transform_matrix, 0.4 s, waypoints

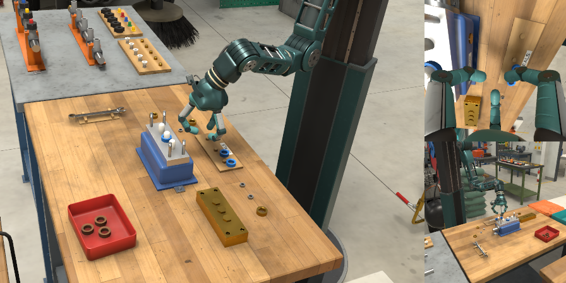R 465 -121 86, 0 -1 -100, -62 78 0, 36, tips 0 -26 136, 23 13 136, -23 13 136. Base. Camera 1417 469 807, -72 -43 -55, -56 82 9
matrix: -0.782 -0.624 -0.001 0.465 -0.624 0.782 -0.006 -0.121 0.004 -0.004 -1.000 0.086; gripper: 0.036; thumb: 0.000 -0.026 0.136; index: 0.023 0.013 0.136; middle: -0.023 0.013 0.136
base: 0.000 0.000 0.000

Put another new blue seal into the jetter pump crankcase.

matrix: -0.474 -0.881 0.003 0.414 -0.881 0.474 -0.002 -0.085 0.001 -0.003 -1.000 0.032
